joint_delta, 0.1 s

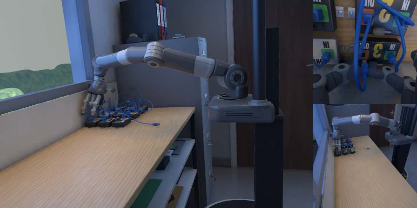R joints -27 67 -65 57 -86 -89 88, 830 39 76, 20 10 -97, -6 99 9, 6, tips 0 -16 157, 30 98 176, 0 14 159, -30 94 176. Torso joints 706. Base. Camera -11 1330 378, 33 -92 -19, -94 -32 -9

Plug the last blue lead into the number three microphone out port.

R495501500502499502503494t500523484i500500500m500465473r500500500 B500500500
